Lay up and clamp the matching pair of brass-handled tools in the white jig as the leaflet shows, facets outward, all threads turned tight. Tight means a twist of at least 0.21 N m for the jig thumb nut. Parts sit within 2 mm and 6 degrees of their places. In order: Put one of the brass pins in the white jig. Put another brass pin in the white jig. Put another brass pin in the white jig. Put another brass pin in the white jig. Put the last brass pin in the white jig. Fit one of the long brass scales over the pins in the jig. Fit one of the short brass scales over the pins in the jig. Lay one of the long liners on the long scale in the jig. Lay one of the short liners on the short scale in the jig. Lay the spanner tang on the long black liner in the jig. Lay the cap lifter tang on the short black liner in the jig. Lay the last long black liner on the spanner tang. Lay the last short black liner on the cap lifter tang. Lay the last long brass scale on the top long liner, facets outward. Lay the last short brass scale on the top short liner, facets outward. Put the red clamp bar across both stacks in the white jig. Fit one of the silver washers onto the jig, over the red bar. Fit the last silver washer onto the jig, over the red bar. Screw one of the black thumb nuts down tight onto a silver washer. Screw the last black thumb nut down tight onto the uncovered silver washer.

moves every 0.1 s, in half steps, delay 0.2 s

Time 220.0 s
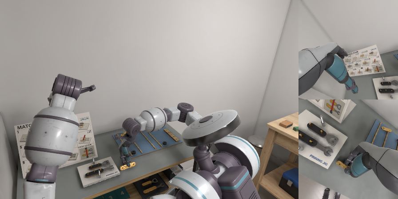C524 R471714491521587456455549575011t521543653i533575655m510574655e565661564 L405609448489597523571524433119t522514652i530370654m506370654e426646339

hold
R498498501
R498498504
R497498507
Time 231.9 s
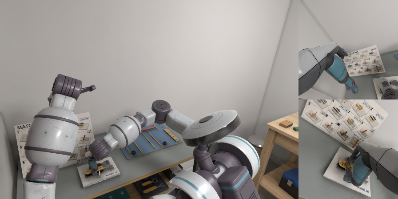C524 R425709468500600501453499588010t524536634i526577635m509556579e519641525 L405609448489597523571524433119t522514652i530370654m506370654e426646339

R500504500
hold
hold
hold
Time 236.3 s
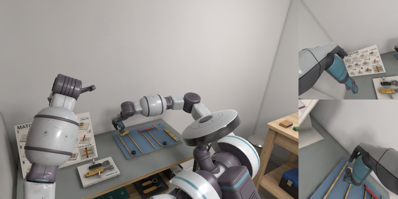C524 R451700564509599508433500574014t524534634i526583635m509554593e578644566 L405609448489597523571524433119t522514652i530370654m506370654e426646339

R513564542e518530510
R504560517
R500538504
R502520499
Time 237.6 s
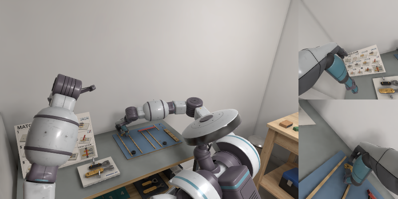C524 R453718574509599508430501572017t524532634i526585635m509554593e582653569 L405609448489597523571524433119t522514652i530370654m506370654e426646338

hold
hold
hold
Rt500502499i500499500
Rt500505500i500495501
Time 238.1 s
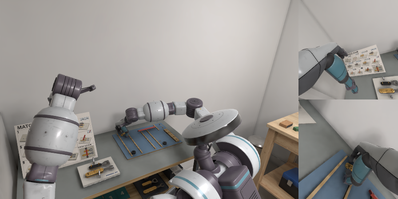C524 R453718574509599508430500572018t524532634i526585635m509554593e582654569 L405609448489597523571524433119t522514652i530370654m506370654e426645338

Rt500505500
Ri501495500
Ri501495500
Rt500501500i501495500
Rt500502500i500496501
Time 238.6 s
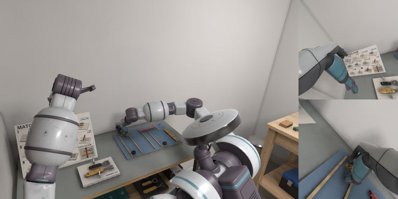C524 R453718574509599508430500572010t524537633i526579635m509554593e582654569 L405609448489597523571524433119t522514652i530370654m506370654e426646338

Rt500500499i500499500
Rt500501498i500498498m500500498
R500496500t500503498i500496498m500500497
R500486500m500500497
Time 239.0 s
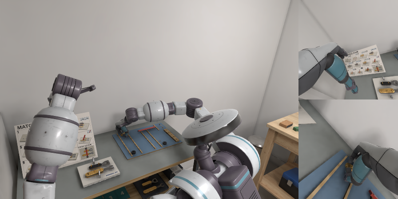C524 R453719574509599508430500572008t524537633i527576635m509554592e582654569 L405609448489597523571524433119t522514652i530370654m506370654e426646338

R500472500m500500497e499482498
R500468500t500504499e501476497
R499476498i501496499m500500498e499488498
Rt501505499i501495498m500500498e499492498
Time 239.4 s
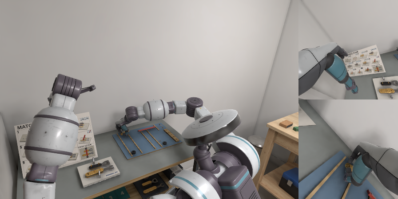C524 R454714574509599508430500572008t524537633i527576635m509554589e582651569 L405609448489597523571524433119t522514652i530370654m506370654e426646339

hold
Rt501507498i501493497m500500498
R501498502
R500478500
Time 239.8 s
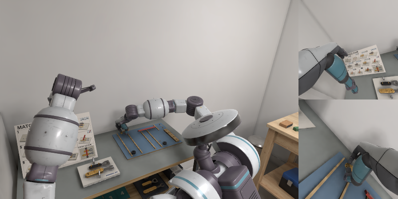C524 R453713574509599508430500572007t525538633i527575635m509554586e582650569 L405609448489597523571524433119t522514652i530370654m506370654e426646338

R501458497500498500500t500508497i502491496m500500498
R497452492500488500500
R497458488501476497500t500509496i502490495
R494464480501468497500
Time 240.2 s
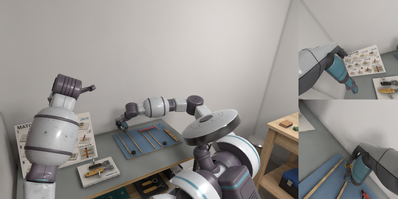C524 R453706573509599509428500569007t525538633i527575636m509554584e583648569 L405609448489597523571524433119t522514652i530370654m506370654e426646338

R492470472499464498500t500511496i501489494m500501498
R490478466499462498500e510492501 Le500502500
R491482463499462498500
R491488460499464498500t501512495i503487493m500500499
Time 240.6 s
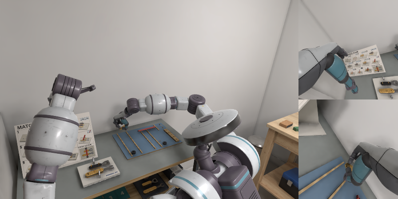C524 R452700568508599511413502548007t525538633i526575636m509555582e585646569 L405609448489597523571524433119t522514652i530370654m506370654e426646338

R490492459499464498500
R490498459499462498500
R489498460497462499500t500513494i502486492m500500498e496508500
R490498462497462499500e493508500
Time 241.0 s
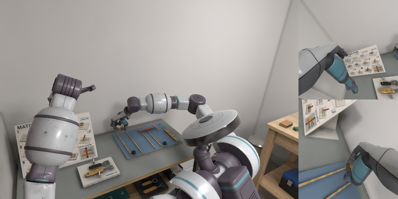C524 R450698559506599513403503523007t525538633i528575636m509555582e585647569 L405609448489597523571524433119t522514652i530370654m506370654e426646338

R489498460497462499500e493510500
R489500460498464497500
R489500460498464497500
R489502460498462497500
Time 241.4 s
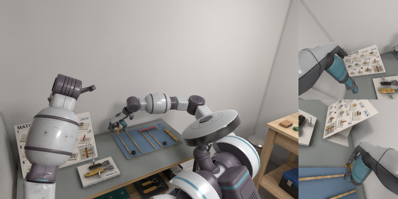C524 R447698551503599513400504495007t525538633i527575636m509555580e583649569 L405609448489597523571524433119t522514652i530370654m506370654e426646338

R489500460497462499500
R490500459497462499500e481512496
R490500459496464498500t500514495i503485492m500501499
R489500460498464497500
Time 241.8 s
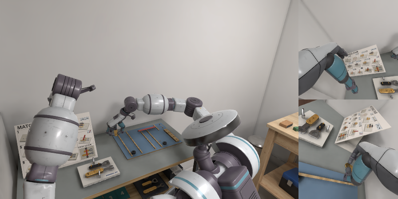C524 R445698542501599513406505468007t525538633i526575636m509555580e579653568 L405609448489597523571524433119t522514652i530370654m506370654e426646338

R489504460498462497500
R489500460497462499500
R489500460496464498500
R489500460498464497500
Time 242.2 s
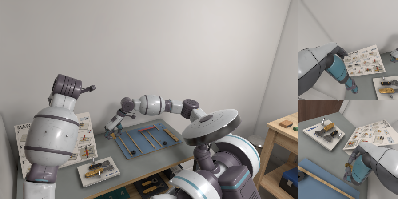C524 R442698533499599511418506443007t525539634i527576636m509556579e573656567 L405609448489597523571524433119t522514652i530370654m506370654e426645338

R487498458498462497500e457512485
R489500460498462497500e459510484
R489502460496462498500e458510482
R489498460497464499500
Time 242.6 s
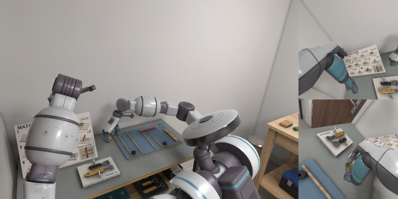C524 R440698525498600509437506423007t525539634i527576636m509556579e564660564 L405609448489597523571524433119t522514652i530370654m506370654e426646339

R490500459498464497500
R489500460498462497500
R486500459496462498500
R487500461496464498500
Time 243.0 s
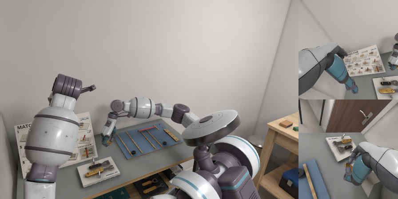C524 R438698516497600506461505408007t525539634i527576636m509556579e554662559 L405609448489597523571524433119t522514652i530370654m506370654e426646338

R489500460498464497500e448500467
R489500460498462497500e449498464
R489498460498462497500e447498462
R489502460496464498500i503484490e447502462
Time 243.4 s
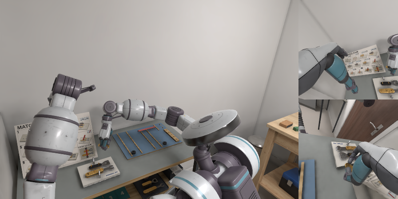C524 R435698508497600503487503401007t525539634i527576636m509556579e543663552 L405609448489597523571524433119t522514652i530370654m506370654e426645338

R489500460496464498500
R489500460498462497500
R487500458498462497500
R487502458496464498500
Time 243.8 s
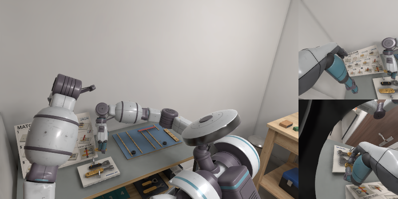C524 R433698499498600500515500401007t525539634i527576636m509556579e533664544 L405609448489597523571524433119t522514652i530370654m506370654e426646338

R489506460496464498500
R487508461498462497500e454494446
R487512461498464497500e458480449
R488524463499478498500e470480464
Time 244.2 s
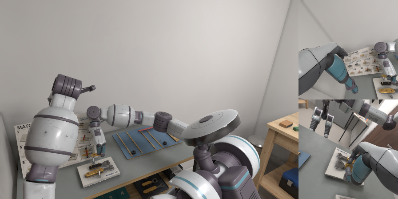C524 R431699490500600496541496409007t525538634i527576636m509556579e522664533 L405609448489597523571524433119t522514652i530370654m506370654e426646338

R491536468e484488482
R495534482e497492495
R498526494501500502500e504494502
R500512500e505496504
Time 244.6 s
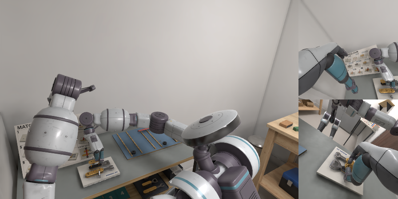C524 R429706484501600496550496413007t525539634i527576636m509556579e518661528 L405609448489597523571524433119t522514652i530370654m506370654e426646338

hold
hold
hold
hold
Re499480498
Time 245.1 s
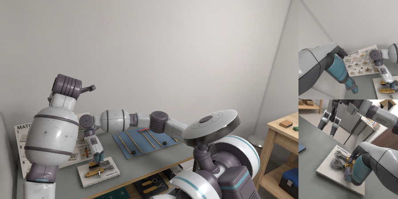C524 R429707484501600496550496413007t525538634i527576636m509556579e518661528 L405609448489597523571524433119t522514652i530370654m506370654e426646338

Re503456498
Re502448496
Re503448493
Re501448490
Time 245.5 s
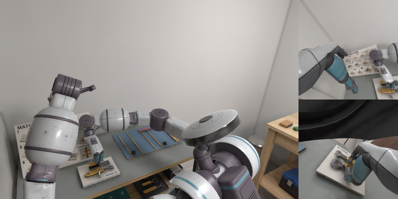C524 R429707484501600496550496413007t525538634i527576636m509556579e518654528 L405609448489597523571524433119t522514652i530370654m506370654e426646338

Re501448487
Re499458487
hold
hold
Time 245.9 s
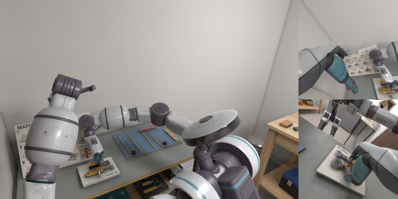C524 R428707484501600496550496413007t525538634i527576636m509556579e518644525 L405609448489597523571524433119t522514652i530370654m506370654e426645338

hold
hold
hold
R502500499500502500500
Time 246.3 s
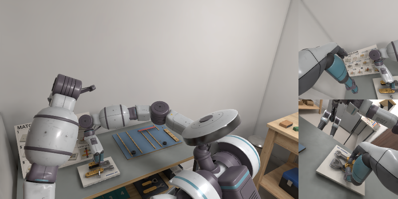C524 R428707484501600496550496413007t525538634i527576636m509556579e518643525 L405609448489597523571524433119t522514652i530370654m506370654e426645338

R502502499499504498500t500513495e499512506
R500504500e499518506
Re499520506
R500502500
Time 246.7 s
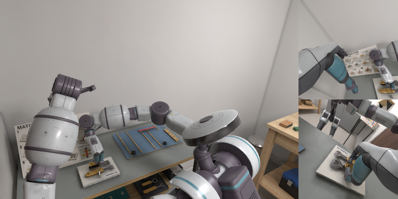C524 R429708484502600496548495413007t525538634i527575636m509556579e519645526 L405609448489597523571524433119t522514652i530370654m506370654e426646338

R502506499e499520506
R500506500e502522506
R500508500e502522506
hold
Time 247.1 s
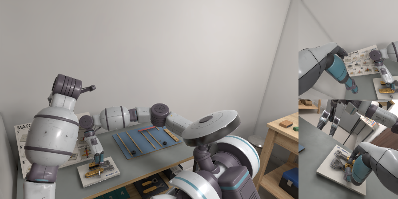C524 R429709484501600496548495413007t525538634i527575636m509556579e519649527 L405609448489597523571524433119t522514652i530370654m506370654e426646338

R500502500
hold
Rt500509497i502487492
R500502500t500506498i502489494m500500499
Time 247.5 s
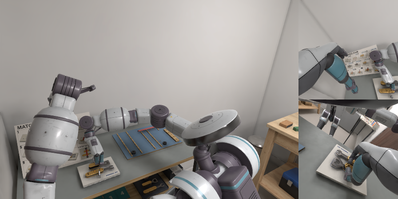C524 R429709484501600496548495413007t525538634i527575636m509556579e519650527 L405609448489597523571524433119t522514652i530370654m506370654e426646338

R499508498t500505498i502491495
R499512498e499520503
R500510500t500507497i501492495
hold
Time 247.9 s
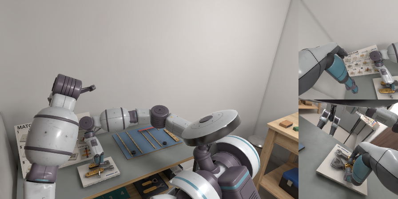C524 R429711483502600496548495413008t525537634i527575636m509556578e519652528 L405609448489597523571524433119t522514652i530370654m506370654e426646338

Rm500500501
Rt500509496i502490494
Rt500511496i502489494
Rt501512495i503488493
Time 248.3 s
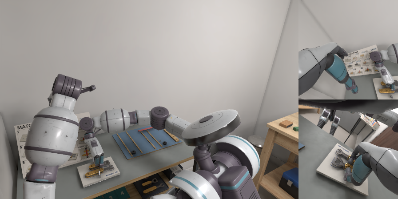C524 R429711483501600496548495413008t524537634i527575635m509556579e519653528 L405609448489597523571524433119t522514652i530370654m506370654e426646338

Rt501509497i502490495
Rt500503499i500497498
Rt499500500i499500500
Rt500499500i500501500
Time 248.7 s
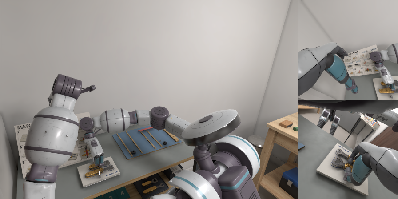C524 R429711483502600496548495413008t524537634i527575635m509556579e519653528 L405609448489597523571524433119t522514652i530370654m506370654e426646338

Rt500498500i500501500
Rt500498500i500502500
Rt500497500i499505500m500499505
Rt500498499i499505500m500500507
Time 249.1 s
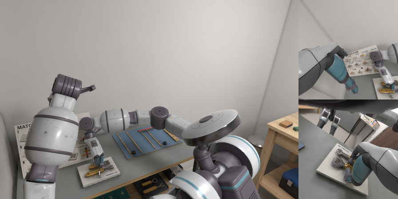C524 R429711484501600496548495413011t524536634i527576636m509556579e519653528 L405609448489597523571524433119t522514652i530370654m506370654e426646338

Rt500500499m500500507
Rm500499506
R499496498
R500480500i500501500e501504502
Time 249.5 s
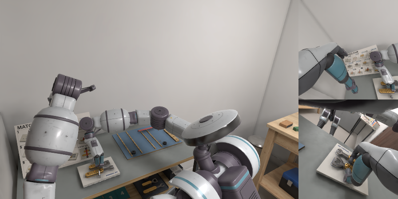C524 R429711484501600496548495413013t524535633i526580635m509555587e519653528 L405609448489597523571524433119t522514652i530370654m506370654e426646338

R504460502500502500500i500501500e502504506
R511452517500508500500m500500502
R519454530500516500500m500500503
R526466540500528500500
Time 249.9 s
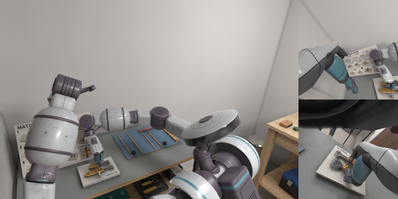C524 R429705485501600496546495412013t524535633i526582635m509554590e520653530 L405609448489597523571524433119t522514652i530370654m506370654e426646338

R528478544498536501500e561484563
R530488547498538501500m500500501e567486564
R530494547500538500500e569490560
R532498546500538500500e573494558
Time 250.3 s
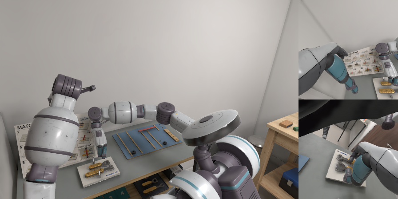C524 R435699494500600496525496403013t524535633i526582635m509554592e532649542 L405609448489597523571524433119t522514652i530370654m506370654e426646338

R532500546498538501500e573494555
R530500547497538499500e577492550
R530500547497540499500
R530498547498538501500
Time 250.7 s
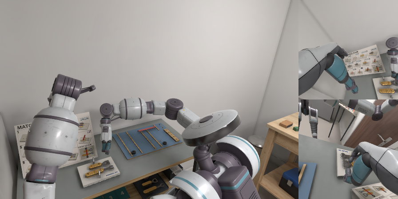C524 R442699503499600496497496400013t524535633i526582635m509554593e547648553 L405609448489597523571524433119t522514652i530370654m506370654e426646338

R532500546498538501500
R532500546500538500500e576486534
R531500549500538500500e573480529
R530498547498538501500e574482526
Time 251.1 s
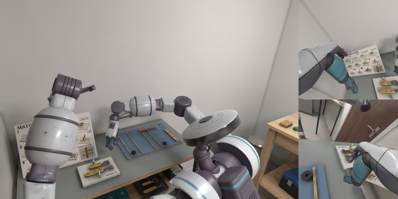C524 R448699513498600496468495405013t524535633i526582635m509554593e563646561 L405609448489597523571524433119t522514652i530370654m506370654e426646338

R532500546498538501500e574484524
R532498546500538500500
R532500546500538500500
R529500546500538500500
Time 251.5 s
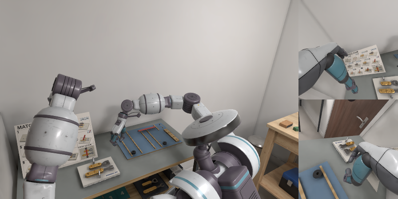C524 R455699523497600496443495418013t524535633i526582635m509554593e579642566 L405609448489597523571524433119t522514652i530370654m506370654e426646338

R530500547500538500500e565474508
R530498547500538500500e565472506
R532498546500538500500e566470503
R531500544500538500500e559470500
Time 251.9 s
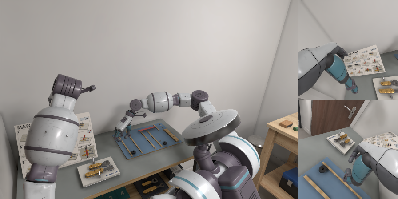C524 R461699533496600497422495437013t524535633i526582635m509554593e592637569 L405609448489597523571524433119t522514652i530370654m506370654e426646338

R529498546501538502500e557466497
R529500546500538500500
R532498546500538500500e551484498
R532500546500538500500e552502503
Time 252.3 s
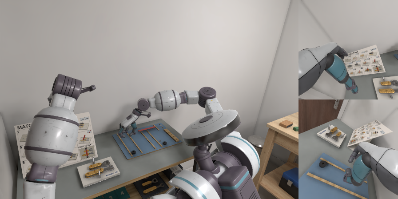C524 R467699543495600498408495462013t524535633i526582635m509554593e604631568 L405609448489597523571524433119t522514652i530370654m506370654e426646338

R532502546500538500500e546518506
R530500547500538500500e545526507
R530500547502540499500e543516504
R529500546502540499500e536508501
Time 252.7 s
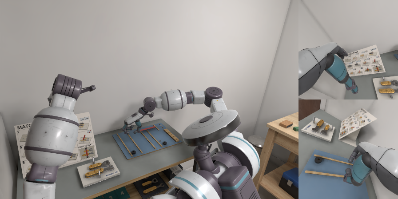C524 R474699553495600499401495489013t524535633i526582635m509554593e615634569 L405609448489597523571524433119t522514652i530370654m506370654e426646338

R529498546500538500500e536510501
R531500544500538500500e533510500
R530500547502538499500
R530500547502538499500
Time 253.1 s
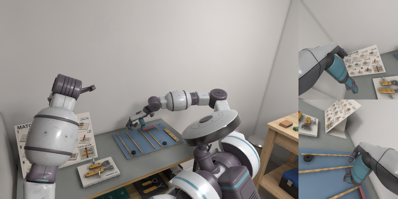C524 R480699563495600500402495517013t524535633i526582635m509554593e623636569 L405609448489597523571524433119t522514652i530370654m506370654e426646338

R529500546500538500500e523520502
R531500544500538500500e523520502
R530500547501540497500e514508500
R529498546501538497500e511498498
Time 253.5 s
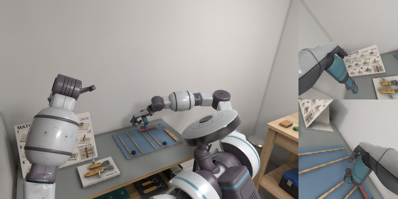C524 R487699573496600501410496544013t524535633i526582635m509554593e628639569 L405609448489597523571524433119t522514652i530370654m506370654e426646338

R529500545502538499500e512494497
R529500546502538499500
R529502545501538497500
R531506544501538497500
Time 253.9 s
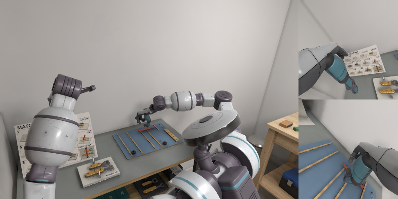C524 R493699583497600502426496568013t524535633i526582635m509554593e631638569 L405609448489597523571524433119t522514652i530370654m506370654e426646338

R529510546502538499500
R528518544502534499500e500498500
R526530540501526497500e498502501
R519548530501514497500e499512503
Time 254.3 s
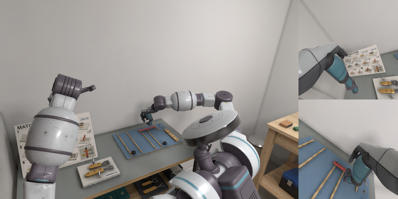C524 R499701593498600502447497585013t524535633i526582635m509554593e631639569 L405609448489597523571524433119t522514652i530370654m506370654e426646338

R513560520e505520504
R506548510
R502526503
hold
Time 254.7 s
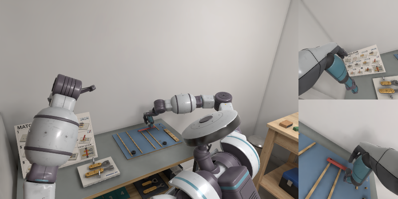C524 R502711598499600502453497588013t524535633i526582635m509554593e631642570 L405609448489597523571524433119t522514652i530370654m506370654e426646338

R499502498
hold
hold
R500508500
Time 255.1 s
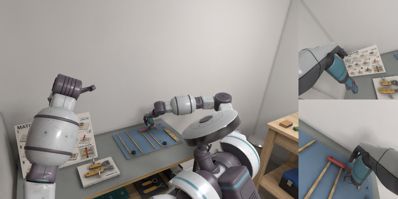C524 R502713597499600503453497588013t524535633i526582635m509554593e631642570 L405609448489597523571524433119t522514652i530370654m506370654e426646338

R500516500
R501522502
R499522503
R495518508
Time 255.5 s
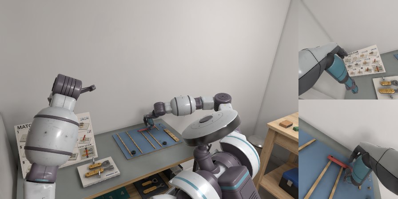C524 R502716598499600503453497588013t524535633i526582635m509554593e631644570 L405609448489597523571524433119t522514652i530370654m506370654e426646338

R493510514
R490504518
R489502519
R489502519e491496501
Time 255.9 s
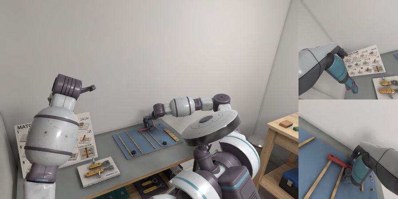C524 R501718600499600503453497588013t524535633i526582635m509554593e629645571 L405609448489597523571524433119t522514652i530370654m506370654e426646338

R490502521e491498501
R491500520t500501500e491498501
R492500517501500502500e491500501
R495492508501498502500
